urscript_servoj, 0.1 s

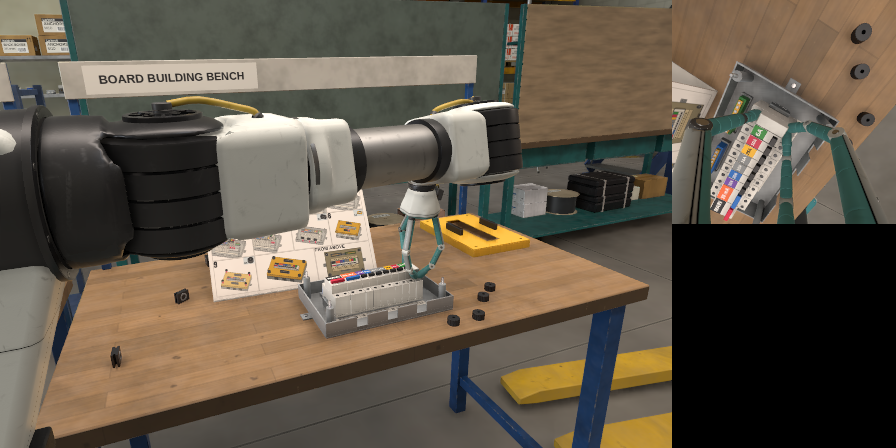R joints 94 82 -104 57 -81 77 -26, 461 -702 67, 7 1 -100, -100 1 -7, 29, tips 0 -45 200, 5 7 199, -4 8 199. Torso joints 379. Base. Camera -373 -204 497, 89 -33 -30, -35 -93 -3
servoj([1.6376, 1.4344, -1.8226, 0.9918, -1.4124, 1.3411, -0.4561])
rq_move(213)
set_thumb([0.000, -0.045, 0.200])
set_index([0.005, 0.007, 0.199])
set_middle([-0.004, 0.008, 0.199])
set_torso([0.379])
set_base([0.000, 0.000, 0.0000])

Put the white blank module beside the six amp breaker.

servoj([1.6401, 1.4295, -1.8221, 0.9840, -1.4209, 1.3648, -0.4590])
rq_move(236)
set_thumb([0.000, -0.020, 0.197])
set_index([-0.006, -0.008, 0.196])
set_middle([0.001, -0.008, 0.196])
set_base([0.000, 0.000, -0.0005])
